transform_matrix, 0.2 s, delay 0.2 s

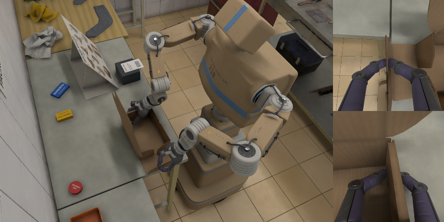R 528 -118 17, 70 -10 -70, -11 -99 4, 4, tips 0 -9 145, 0 11 146. L 485 204 71, 51 -9 -85, 4 -99 13, 0, tips 0 6 145, 0 -7 146. Base. Camera 728 680 1189, -28 -53 -80, -91 42 5
right matrix: 0.703 -0.109 0.703 0.528 -0.051 -0.993 -0.103 -0.118 0.709 0.037 -0.704 0.017; gripper: 0.004; thumb: 0.000 -0.009 0.145; index: 0.000 0.011 0.146
left matrix: 0.859 0.040 0.511 0.485 0.101 -0.991 -0.091 0.204 0.502 0.130 -0.855 0.071; gripper: 0.000; thumb: 0.000 0.006 0.145; index: 0.000 -0.007 0.146
base: 0.000 0.000 0.000

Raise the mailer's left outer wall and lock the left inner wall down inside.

right matrix: 0.707 -0.111 0.698 0.527 -0.051 -0.993 -0.105 -0.118 0.705 0.039 -0.708 0.015; gripper: 0.000; thumb: 0.000 -0.001 0.142; index: 0.000 -0.009 0.136
left matrix: 0.862 0.044 0.505 0.485 0.064 -0.998 -0.023 0.192 0.502 0.052 -0.863 0.091; thumb: 0.000 -0.008 0.137; index: 0.000 0.016 0.133
